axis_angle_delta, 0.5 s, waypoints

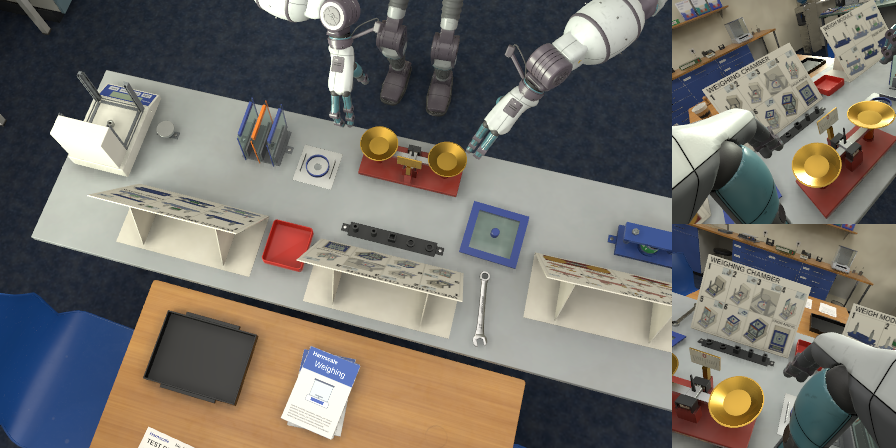R 691 -54 239, 3 26 -96, 100 -9 0, 119, tips 21 -14 152, 30 124 155, 5 130 154. L 688 313 238, -6 -20 -98, -95 32 -1, 119, tips 22 14 152, 30 -130 154, 5 -130 154. Base. Camera 1622 269 1933, -32 -15 -94, -28 96 -6

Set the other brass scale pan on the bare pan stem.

done
